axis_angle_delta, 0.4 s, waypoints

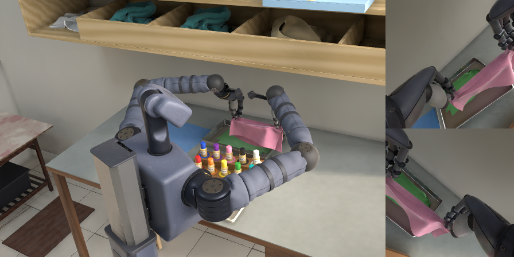R 642 13 175, -1 3 -100, 92 40 1, 0, tips 15 36 123, 21 47 125, 3 45 124, -13 47 121, -28 49 109. L 590 195 176, 1 -4 -100, -99 -13 -1, 0, tips 14 -37 122, 21 -49 125, 5 -50 122, -13 -47 121, -27 -49 109. Base. Camera -564 -994 1128, 52 68 -52, 76 -65 -10

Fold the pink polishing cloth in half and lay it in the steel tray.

right position: -2.1 6.2 0.0; rotation: -0.05 0.05 -1.00 0.8; thumb: 0.4 3.3 -1.6; index: -0.2 -2.1 -1.1; middle: 0.3 -0.8 -0.5; ring: 0.0 0.1 0.1; little: 0.0 0.0 0.0
left position: -1.8 6.4 0.0; rotation: 0.09 0.43 -0.90 0.8; thumb: 0.5 -3.1 -1.5; index: -0.3 2.3 -1.2; middle: 0.0 0.3 -0.1; ring: 0.0 0.0 0.0
base: 0.0 0.0 0.0
